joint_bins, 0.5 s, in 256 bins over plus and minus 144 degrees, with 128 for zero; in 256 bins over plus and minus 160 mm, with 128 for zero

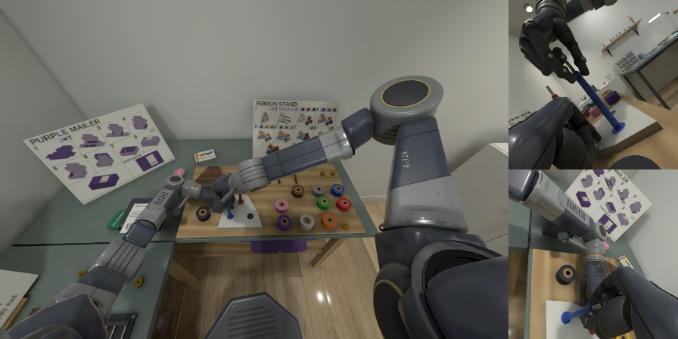R joints 18 105 -116 105 62 -37 63, 440 34 135, 0 -1 -100, 72 69 -1, 8, tips 15 31 125, 15 63 125, 6 44 69, -10 41 62, -22 40 56. L joints 19 46 -52 36 113 -92 -108, 484 24 29, -17 -63 -76, 20 73 -65, 0, tips 21 -44 80, 17 -47 124, 6 -44 75, -10 -40 66, -23 -38 59. Torso joints 583. Base. Camera 109 -12 644, 67 -10 -73, -15 -99 0

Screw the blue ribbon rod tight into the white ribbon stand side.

132 124 131 122 157 133 77 21 128 127 128 128 128 128 128 128 130 128 128 131 128 127 129 128 128 128 128 128 128 128 0 128 128 128 128 128 128 128 128 128 128 128 128 128 128 128 128 128 128 128
